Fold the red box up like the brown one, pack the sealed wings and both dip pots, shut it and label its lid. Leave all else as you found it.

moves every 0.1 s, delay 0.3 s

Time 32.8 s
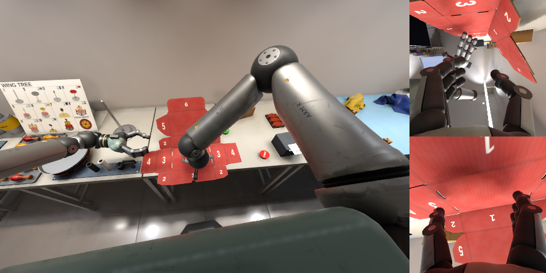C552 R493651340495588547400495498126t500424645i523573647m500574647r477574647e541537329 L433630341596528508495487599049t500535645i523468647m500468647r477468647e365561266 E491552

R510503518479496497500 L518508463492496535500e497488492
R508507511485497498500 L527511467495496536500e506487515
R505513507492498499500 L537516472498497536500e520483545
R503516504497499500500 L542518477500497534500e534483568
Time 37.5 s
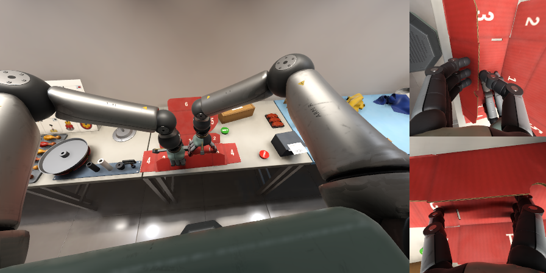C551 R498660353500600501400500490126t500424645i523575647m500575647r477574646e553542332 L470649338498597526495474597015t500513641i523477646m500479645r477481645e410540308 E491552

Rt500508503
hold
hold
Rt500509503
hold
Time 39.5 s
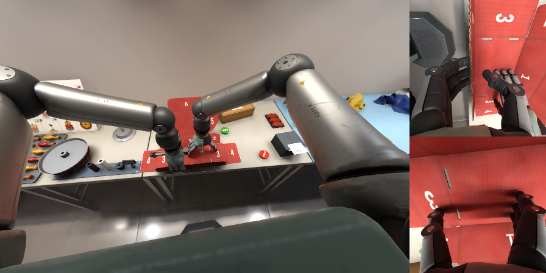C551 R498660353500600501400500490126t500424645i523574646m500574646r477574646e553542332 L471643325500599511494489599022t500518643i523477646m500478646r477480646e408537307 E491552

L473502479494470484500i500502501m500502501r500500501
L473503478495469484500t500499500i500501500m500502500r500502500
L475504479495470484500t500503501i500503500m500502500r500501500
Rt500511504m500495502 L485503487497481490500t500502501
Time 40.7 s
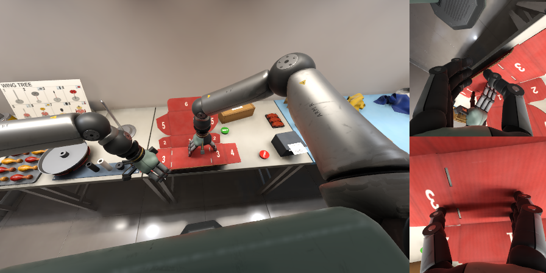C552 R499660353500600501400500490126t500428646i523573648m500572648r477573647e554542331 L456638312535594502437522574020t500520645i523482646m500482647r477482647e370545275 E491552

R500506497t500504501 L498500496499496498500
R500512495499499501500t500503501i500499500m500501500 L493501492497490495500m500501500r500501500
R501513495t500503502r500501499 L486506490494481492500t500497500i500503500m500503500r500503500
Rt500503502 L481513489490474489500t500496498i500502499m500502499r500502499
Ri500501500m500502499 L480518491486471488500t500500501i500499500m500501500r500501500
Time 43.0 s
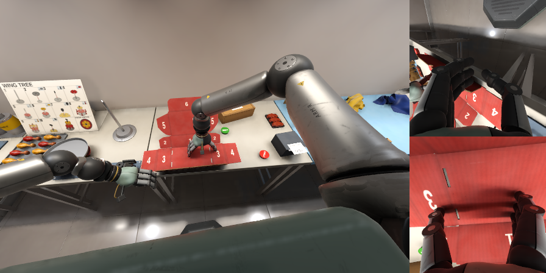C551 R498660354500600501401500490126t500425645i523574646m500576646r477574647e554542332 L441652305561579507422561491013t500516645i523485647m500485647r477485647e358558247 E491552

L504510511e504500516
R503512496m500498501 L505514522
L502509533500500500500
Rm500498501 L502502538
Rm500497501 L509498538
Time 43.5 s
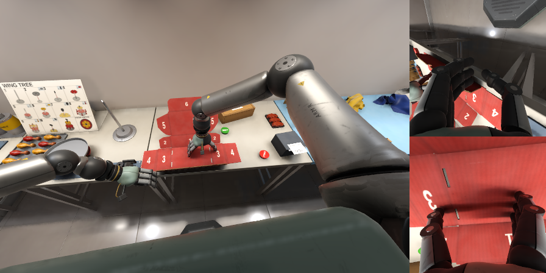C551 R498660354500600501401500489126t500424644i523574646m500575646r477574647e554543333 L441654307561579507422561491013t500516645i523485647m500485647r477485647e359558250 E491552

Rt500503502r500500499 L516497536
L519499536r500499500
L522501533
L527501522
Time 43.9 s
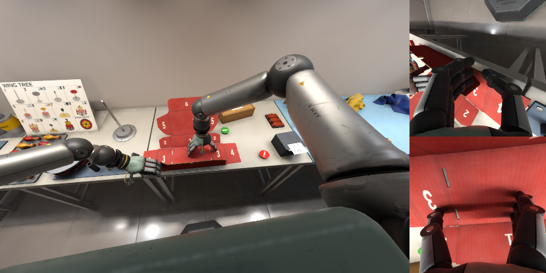C551 R498660354500600501401500489126t500424644i523574646m500575646r477574647e554543332 L443656322561579507422562491013t500516645i523485647m500485647r477486647e363560262 E491552

L529500510r500499500e514502521
Rr500500501 L529500499
Rm500497502 L523500493i500497501
L513501494
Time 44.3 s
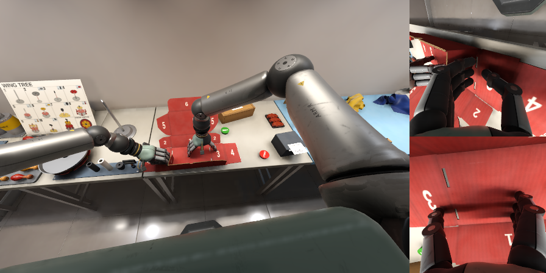C551 R498660353500600500401500489126t500424645i523574646m500575646r477574646e554542332 L452656335561579507422562491013t500516645i523487646m500485647r477485647e370562275 E491552

Ri500502500 L500500499i500496501
L483500504i500497501
Rt500503502m500496501 L469499509i500498501
L461497518
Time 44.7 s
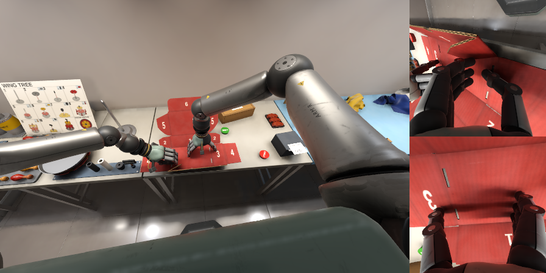C551 R498660353500600501401500489126t500424645i523574646m500575647r477574647e553542332 L461656334561579507422561491013t500516645i523486646m500485647r477485647e373563279 E491552

Rm500496501 L459496525500500499500i500501500
L456497527500500495500
Rt500504501r500501500 L457498528501500492500
L464499536501500490500e513506517
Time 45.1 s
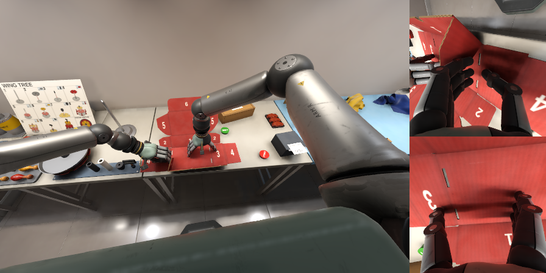C551 R498660354500600501401500489126t500424645i523574647m500574647r477574647e554542332 L449656338561579507422561491013t500516645i523483647m500485647r477485647e371561276 E491552

Rt500504500 L475501544501500490500e525510530
Ri500502499 L485502550501500491500e537515538
L495503548501499492500e542518539
Ri500502499 L512502537501499494500
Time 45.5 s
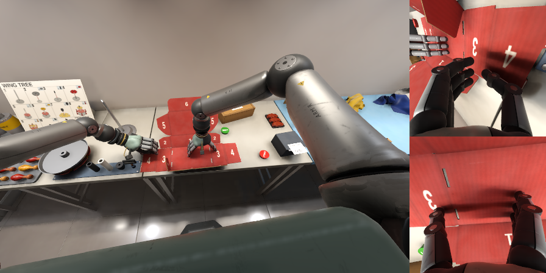C551 R498660354500600501401500489126t500424645i523574647m500574646r477574647e554542332 L432655352569572508429570491013t500516645i523484647m500485647r477485647e373562279 E491552

L524502520501499497500
Ri500501499m500495502 L521501495
Rt500505503 L516501472
Rr500500499 L518501462500500500500i500487505
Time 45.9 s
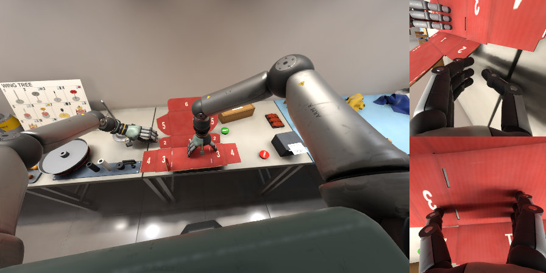C551 R498661353500600500401500490126t500424644i523575647m500575646r477574647e554542332 L429656371578562508438578492013t500516645i523484647m500485647r477485647e389569293 E491552

Rr500500499 L521500462i500485506
Rt500506503i500502499 L521501463i500483507
Rt500507503 L520501465i500486505
L523500472
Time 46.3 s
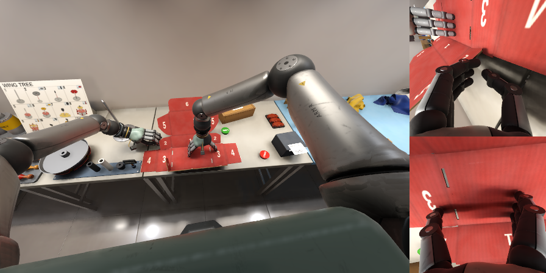C551 R499661354499600501401499490126t500423644i523574646m500574647r477574647e555543332 L435656363579561509439579492013t500516645i523495642m500485647r477485647e382568287 E491552

Rt500506503 L529499482
Rt500506503i500501500 L533500493i500505498m500499500e504502505
L532500503i500507497
Rm500494502 L527499510i500507497
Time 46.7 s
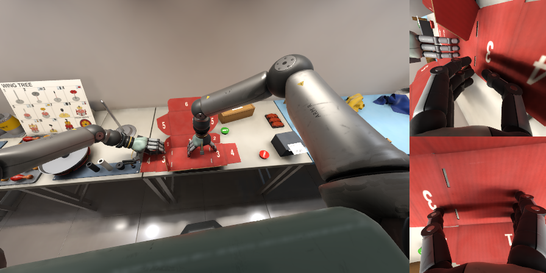C551 R498661353500600501401500489126t500424645i523575646m500575646r477574646e554543332 L444656349578561509439579492013t500516645i523478649m500486646r477485647e373569277 E491552

Rr500499501 L521500512i500504499
Ri500500501 L511499508r500498501
Lr500497501
Rt500507503
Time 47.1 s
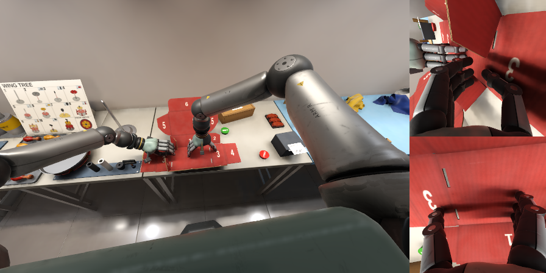C551 R498661353500600501401500489126t500424645i523575646m500575646r477574646e553543332 L457657349578561509439579492014t500516645i523483647m500485647r477487646e376570280 E491552

L501500500
hold
Rr500499501
Rt500507502i500500499
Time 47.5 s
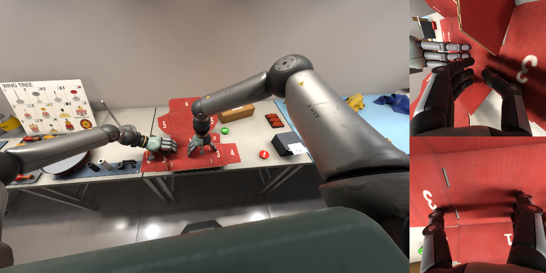C551 R498661353500600501401500489126t500424645i523575647m500574646r477574646e554543332 L459656351578561509439579492014t500516645i523485647m500485647r477485646e377571282 E491552

hold
R503509496i500499499
R504507498i500499500m500494503 L502500503500501500500
R506507503499503501500t500507503 L504500513500505500500
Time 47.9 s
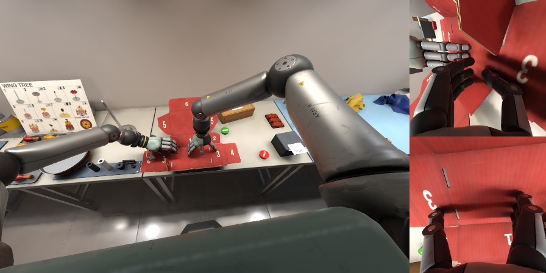C551 R498661353500600501401500489126t500424645i523575646m500574646r477574647e554543332 L459656351578561509439579492014t500516645i523485647m500485647r477485647e377571282 E491552

R509507510500507501500 L507500523500508501500
R511507517500510501500 L509500528500509501500
R511508517499510501500i500498501r500498500 L509500525500508500500
Rm500493502r500497500 L505499515500505500500
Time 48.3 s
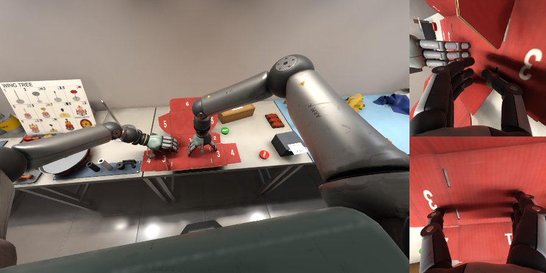C551 R499660355500600500400500492126t500425645i523575646m500575647r477575647e554543332 L460656355579561506439579495014t500516645i523485647m500485647r477484647e380571285 E491552

R504507500500502501500i500498502
Rr500497501 Lr500500501
L501500499
Rt500506503 Lr500501500
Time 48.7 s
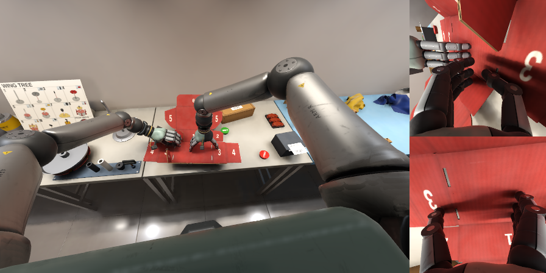C551 R501661359500600500400500502126t500425645i523575646m500574647r477575646e555544332 L462656363579561498439579502014t500516645i523485647m500485647r477484647e392570295 E491552

hold
Ri500498501 Lr500501499
hold
Rt500505502i500497500
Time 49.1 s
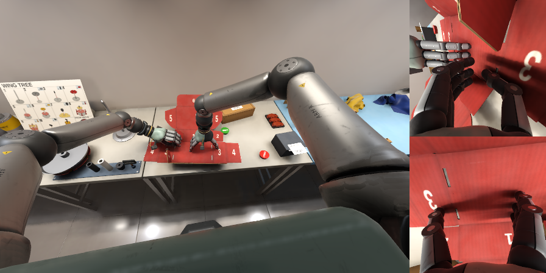C551 R501660359500600500400500503126t500425645i523575647m500573647r477574646e555544332 L462656363579561498439579501014t500516645i523485647m500485647r477484647e392570296 E491552

Rr500498502 L501500499r500501500
Rm500495502
hold
hold
Ri500498501 L488500500
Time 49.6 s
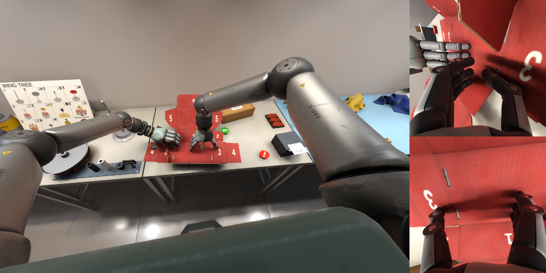C551 R501660359500600500400500503126t500425645i523574646m500573647r477574646e555544332 L462656363579561498439579501014t500516645i523485647m500485647r477485647e392570295 E491552

L473500500
R503508498t500504501r500497500 L463499500
Rm500496501 L460498499499500500500
L461497498495498500500
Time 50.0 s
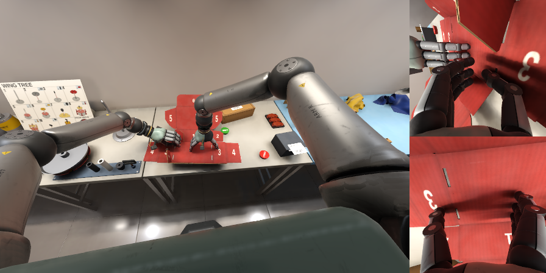C551 R501660359500600500400500503126t500425645i523574646m500573647r477574647e555544332 L460657363579562498438579501014t500516645i523485647m500485647r477485647e391570295 E491552

L468496496490495499500
Rr500498501 L484496496483491498500
L499497496476489498500
Ri500499501 L507498496472487497500
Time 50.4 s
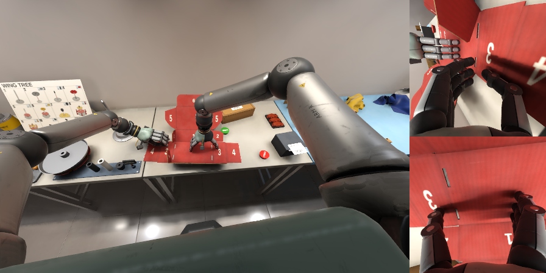C551 R501661359500600500400500503126t500424645i523574646m500573647r477574646e555544332 L443656362579561497439579498014t500516645i523485647m500485647r477485647e389568294 E491552

Rm500497502 L508498497471486497500e522511513
L507499496470487497500e523511512
L507498496471487497500e524512511
Rt500504502 L507498496471486497500
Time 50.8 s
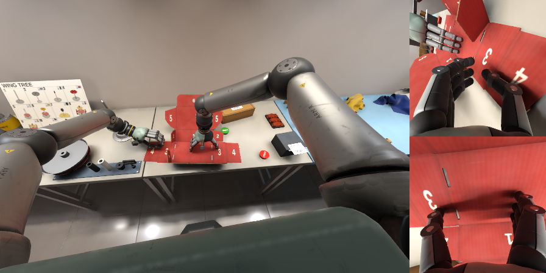C551 R501661359500600500400500503126t500424645i523574646m500573647r477574646e555544332 L440655361582556491445575463014t500516645i523485647m500485647r477485647e394570297 E491552

L507498495471486497500
Rm500497501 L507498495471487497500
L507498495471487497500
Rt500504502 L506498495474488497500
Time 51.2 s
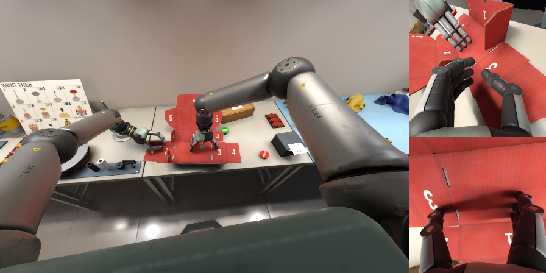C551 R501660359500600500400500503126t500425645i523574647m500574647r477574646e555544332 L442654359587547486460551424014t500516645i523485647m500485647r477485647e402574300 E491552

L505498495476489498500
L505498496481491498500
Rm500498500 L504498497488494499500
L503499498494497499500
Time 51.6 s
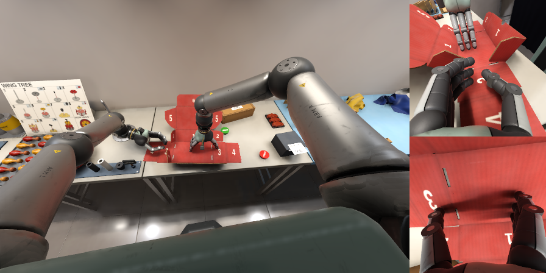C551 R501660359500600500400500503126t500425645i523574647m500573647r477574646e555544332 L444653358592537485478516404014t500516645i523485647m500485647r477485647e408579302 E491552

hold
hold
hold
Rm500498501
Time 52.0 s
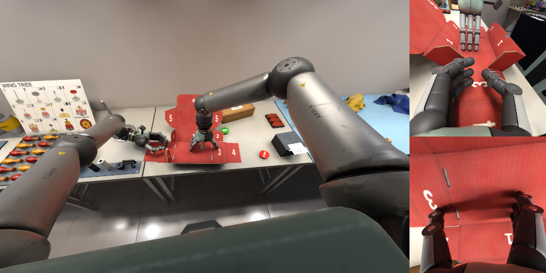C551 R501660359500600500400500503126t500425645i523574647m500573647r477574646e555544332 L446652357594532487488496401014t500516645i523485647m500485647r477485647e410582301 E491552

hold
hold
L501498498
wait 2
Rt500503501i500499500
Lt500501500i500499500r500499500
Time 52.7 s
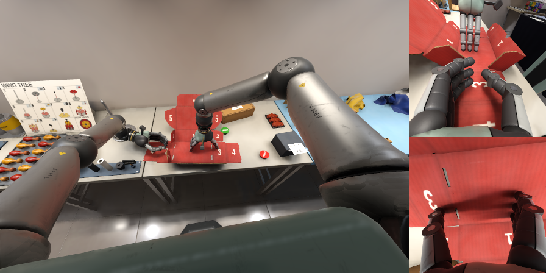C551 R501660359500600500400500503126t500425645i523574647m500574646r477574646e555544332 L446652357594532487488496401014t500516645i523485647m500485647r477485647e409581301 E491552

Rm500499501 Lt500513503i500487503m500487503r500486503
Lt500543503i500460504m500468504r500461504
Rt500503502 Lt500567493i500439496m500432493r500430492
Lt500570480i500428479m500431483r500431482
Lt500548479m500452482r500451478
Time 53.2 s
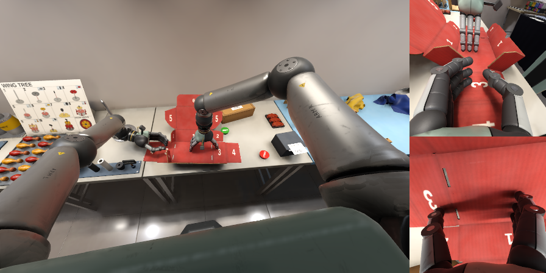C551 R501660359500600500400500503126t500424645i523574646m500574647r477574646e555544332 L446652356594532487488496401026t500522647i523478649m500478648r477478649e409581301 E491552

Lt500530481i500472482m500473483
Li500490492r500489492
Rt500503501r500498502 Lr500495496
Lm500497498
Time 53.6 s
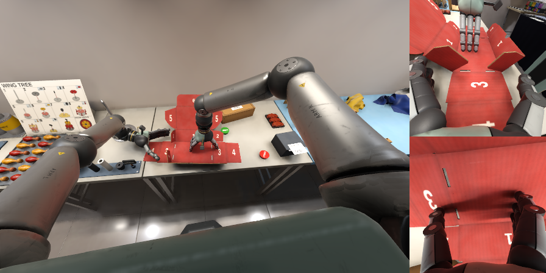C551 R501660359500600500400500503126t500425645i523574646m500574647r477574647e555544332 L446652356594532487488496401126t500591634i523404634m500408636r477405634e409581301 E491552

Lt500503497
Ri500499501r500497501
R501508495 L500500496500499500500 B502500498
R499508492500499501500r500497500 L497500491 B505501494
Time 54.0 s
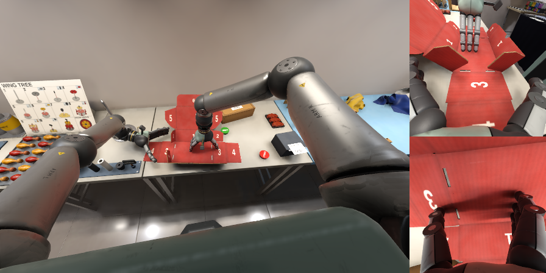C551 R501660359500600500400500503126t500425645i523574646m500574647r477574647e555544332 L446652356594532487488496401126t500602626i523399629m500399629r477398629e409581301 E491552

R497508488499498500500 L495499487499498500500 B509502490
R495508486499498500500 L494499484500497501500 B511502488
R495508486499498501500t500502501 L493499483500498501500 B512502488
R496508486500498501500 L495499484500498500500e491504493 B511502488
